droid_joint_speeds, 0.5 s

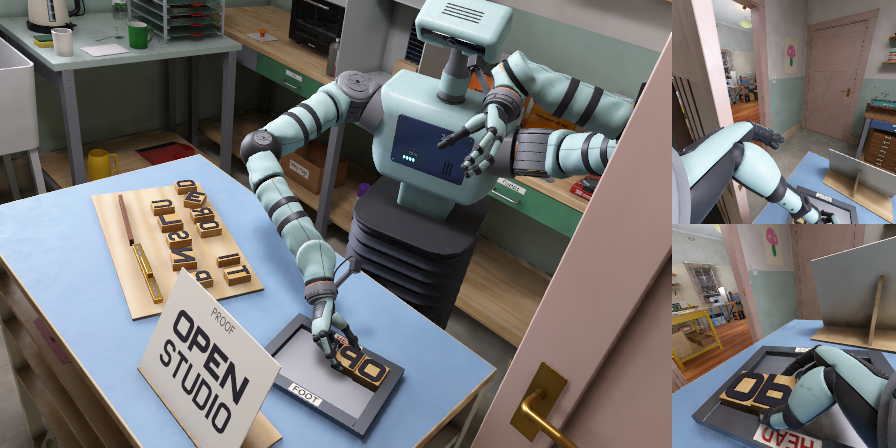R joints 79 34 -87 81 23 -25 145, 600 65 29, 5 80 -60, 100 -6 0, 30, tips 13 10 104, 12 68 106, 6 38 52. L joints 119 76 -64 130 -143 107 -78, 458 121 413, 52 -51 -69, -76 -64 -10, 81, tips 13 10 103, 18 -89 104, 3 -89 105. Torso joints 237. Base. Camera 1278 262 771, -78 -31 -55, -45 88 15

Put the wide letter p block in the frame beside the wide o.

[0.00, 0.00, 0.00, -0.01, 0.00, 0.00, 0.00, 0.53, 0.000, -0.022, 0.000, -0.001, 0.021, 0.000, 0.000, 0.000, 0.004, 0.00, 0.00, 0.00, 0.00, 0.00, 0.00, 0.00, 0.00, 0.000, 0.000, 0.000, 0.000, 0.000, 0.000, 0.000, 0.000, 0.000, 0.000, 0.000, 0.000, 0.000]
